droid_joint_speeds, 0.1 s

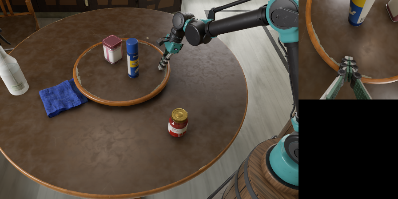R joints 93 34 129 19 83 -70, 256 -735 59, 31 -13 -94, -41 -91 0, 0. Camera 923 -50 913, -43 -49 -76, -77 64 2

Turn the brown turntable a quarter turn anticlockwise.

[0.10, 0.21, -0.18, 0.08, 0.18, -0.54, 1.00]
